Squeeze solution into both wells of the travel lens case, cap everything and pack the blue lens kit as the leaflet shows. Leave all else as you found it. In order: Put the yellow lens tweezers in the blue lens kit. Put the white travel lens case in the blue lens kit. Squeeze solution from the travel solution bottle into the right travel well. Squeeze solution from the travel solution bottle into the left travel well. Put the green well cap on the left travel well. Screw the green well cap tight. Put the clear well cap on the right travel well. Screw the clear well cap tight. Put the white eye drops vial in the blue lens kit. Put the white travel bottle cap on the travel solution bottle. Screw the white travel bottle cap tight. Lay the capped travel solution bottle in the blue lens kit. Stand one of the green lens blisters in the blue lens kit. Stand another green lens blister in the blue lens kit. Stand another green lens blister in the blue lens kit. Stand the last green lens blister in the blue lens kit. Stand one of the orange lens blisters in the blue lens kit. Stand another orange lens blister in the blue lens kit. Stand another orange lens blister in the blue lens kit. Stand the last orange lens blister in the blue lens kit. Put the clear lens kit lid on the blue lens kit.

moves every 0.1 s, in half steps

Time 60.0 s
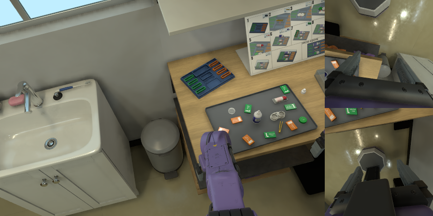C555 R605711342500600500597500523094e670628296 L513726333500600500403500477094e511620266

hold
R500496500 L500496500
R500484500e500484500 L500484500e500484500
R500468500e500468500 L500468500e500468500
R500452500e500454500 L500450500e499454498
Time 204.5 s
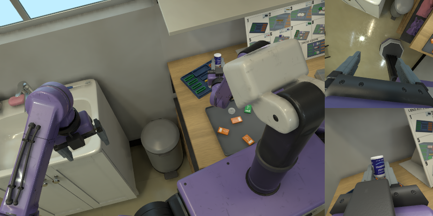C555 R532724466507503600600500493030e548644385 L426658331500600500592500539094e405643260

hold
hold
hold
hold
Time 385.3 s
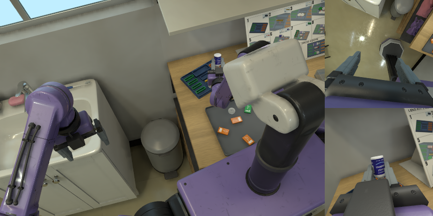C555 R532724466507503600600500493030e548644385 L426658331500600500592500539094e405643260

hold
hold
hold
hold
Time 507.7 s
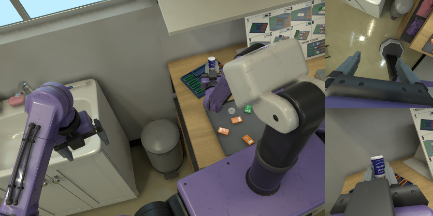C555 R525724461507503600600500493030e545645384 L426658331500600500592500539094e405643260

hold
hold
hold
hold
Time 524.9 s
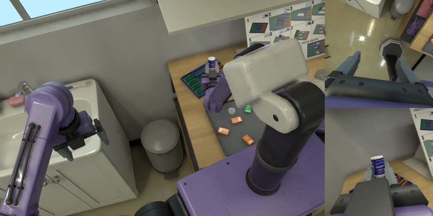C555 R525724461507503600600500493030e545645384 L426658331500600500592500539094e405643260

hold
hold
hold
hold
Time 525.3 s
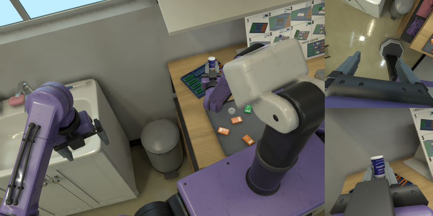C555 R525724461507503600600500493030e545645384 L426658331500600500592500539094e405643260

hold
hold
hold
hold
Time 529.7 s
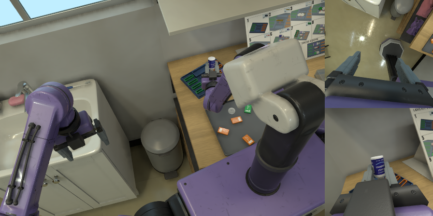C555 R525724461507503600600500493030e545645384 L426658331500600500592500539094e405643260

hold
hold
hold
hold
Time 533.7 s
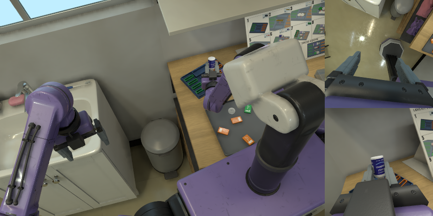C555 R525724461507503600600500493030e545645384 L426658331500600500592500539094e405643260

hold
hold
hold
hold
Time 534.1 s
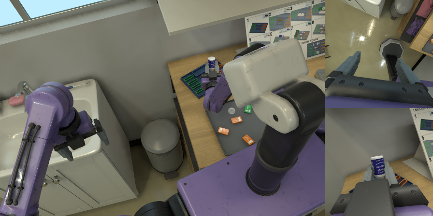C555 R525724461507503600600500493030e545645384 L426658331500600500592500539094e405643260

hold
hold
hold
hold
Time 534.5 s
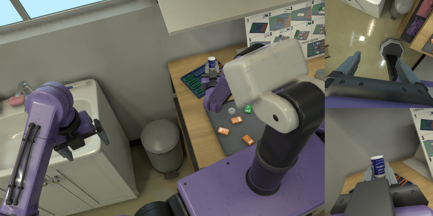C555 R525724461507503600600500493030e545645384 L426658331500600500592500539094e405643260

hold
hold
hold
hold
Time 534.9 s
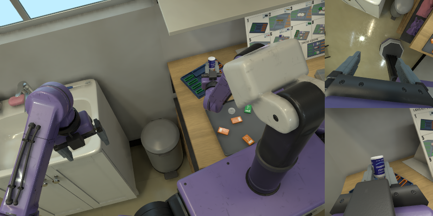C555 R525724461507503600600500493030e545645384 L426658331500600500592500539094e405643260

hold
hold
hold
hold
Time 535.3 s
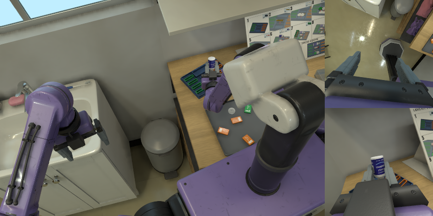C555 R525724461507503600600500493030e545645384 L426658331500600500592500539094e405643260

hold
hold
hold
hold
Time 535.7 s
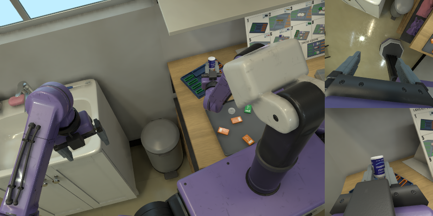C555 R525724461507503600600500493030e545645384 L426658331500600500592500539094e405643260

hold
hold
hold
hold
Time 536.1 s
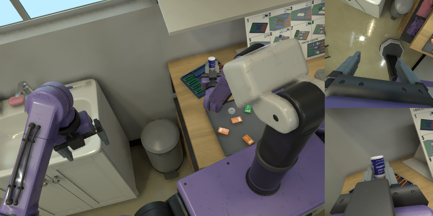C555 R525724461507503600600500493030e545645384 L426658331500600500592500539094e405643260

hold
hold
hold
hold
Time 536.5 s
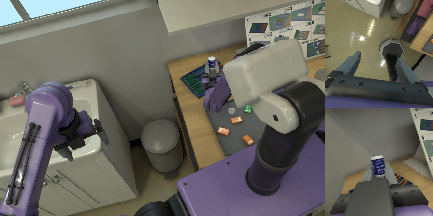C555 R525724461507503600600500493030e545645384 L426658331500600500592500539094e405643260

hold
hold
hold
hold
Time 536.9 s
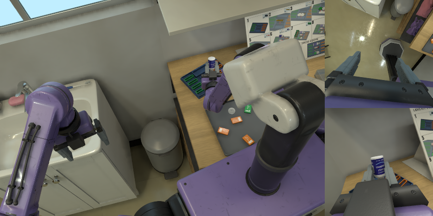C555 R525724461507503600600500493030e545645384 L426658331500600500592500539094e405643260

hold
hold
hold
hold
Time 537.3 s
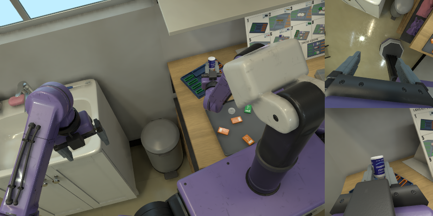C555 R525724461507503600600500493030e545645384 L426658331500600500592500539094e405643260

hold
hold
hold
hold
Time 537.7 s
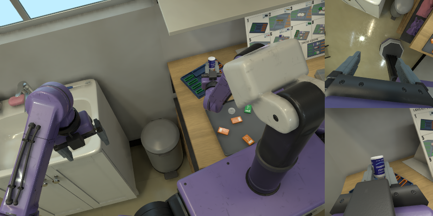C555 R525724461507503600600500493030e545645384 L426658331500600500592500539094e405643260

hold
hold
hold
hold
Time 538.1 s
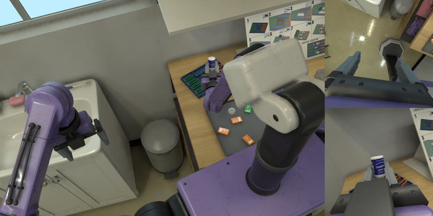C555 R525724461507503600600500493030e545645384 L426658331500600500592500539094e405643260

hold
hold
hold
hold
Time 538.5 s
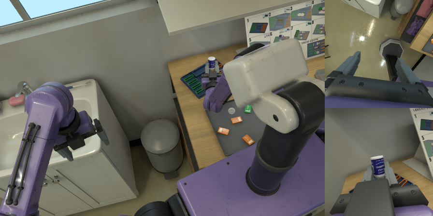C555 R525724461507503600600500493030e545645384 L426658331500600500592500539094e405643260

hold
hold
hold
hold
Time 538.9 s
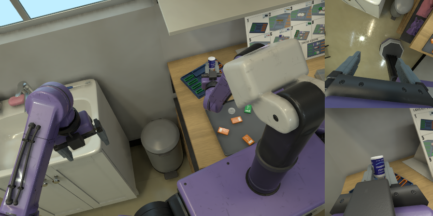C555 R525724461507503600600500493030e545645384 L426658331500600500592500539094e405643260

hold
hold
hold
hold
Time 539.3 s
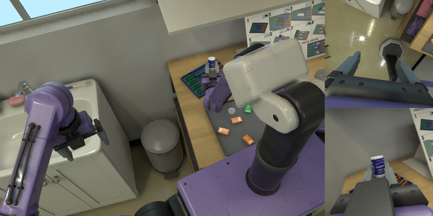C555 R525724461507503600600500493030e545645384 L426658331500600500592500539094e405643260

hold
hold
hold
hold
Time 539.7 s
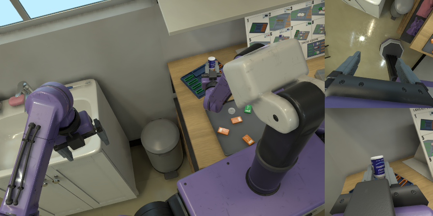C555 R525724461507503600600500493030e545645384 L426658331500600500592500539094e405643260

hold
hold
hold
hold
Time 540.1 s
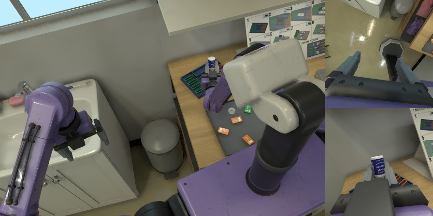C555 R525724461507503600600500493030e545645384 L426658331500600500592500539094e405643260

hold
hold
hold
hold
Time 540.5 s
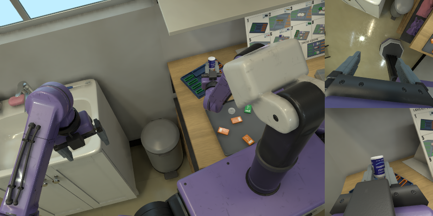C555 R525724461507503600600500493030e545645384 L426658331500600500592500539094e405643260

hold
hold
hold
hold
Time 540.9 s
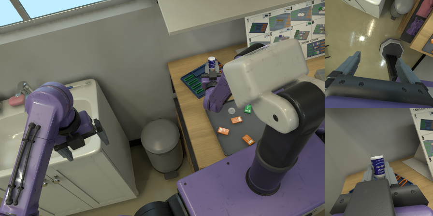C555 R525724461507503600600500493030e545645384 L426658331500600500592500539094e405643260

hold
hold
hold
hold
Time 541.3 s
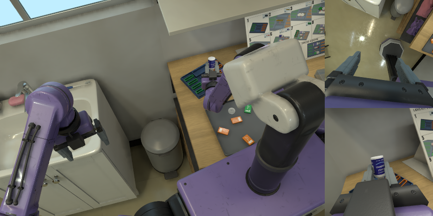C555 R525724461507503600600500493030e545645384 L426658331500600500592500539094e405643260

hold
hold
hold
hold
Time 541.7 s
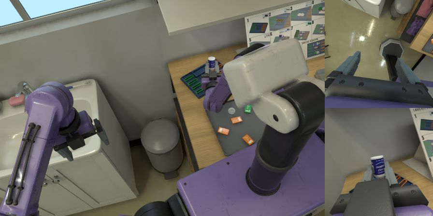C555 R525724461507503600600500493030e545645384 L426658331500600500592500539094e405643260

hold
hold
hold
hold
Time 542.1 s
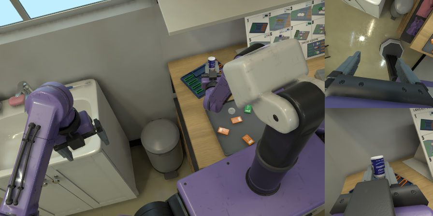C555 R525724461507503600600500493030e545645384 L426658331500600500592500539094e405643260

hold
hold
hold
hold
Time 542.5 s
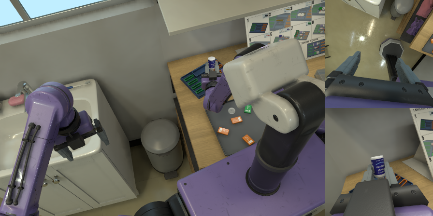C555 R525724461507503600600500493030e545645384 L426658331500600500592500539094e405643260

hold
hold
hold
hold
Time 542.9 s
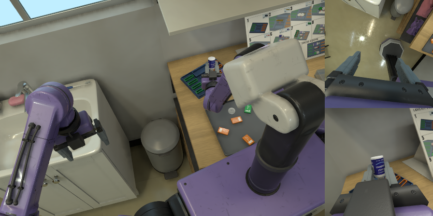C555 R525724461507503600600500493030e545645384 L426658331500600500592500539094e405643260

hold
hold
hold
hold
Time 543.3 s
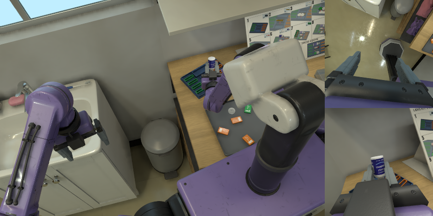C555 R525724461507503600600500493030e545645384 L426658331500600500592500539094e405643260

hold
hold
hold
hold
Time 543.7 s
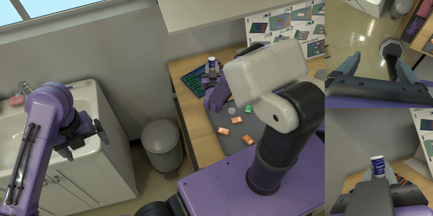C555 R525724461507503600600500493030e545645384 L426658331500600500592500539094e405643260

hold
hold
hold
hold
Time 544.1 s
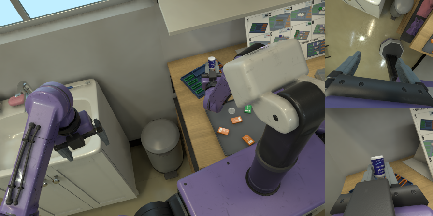C555 R525724461507503600600500493030e545645384 L426658331500600500592500539094e405643260

hold
hold
hold
hold
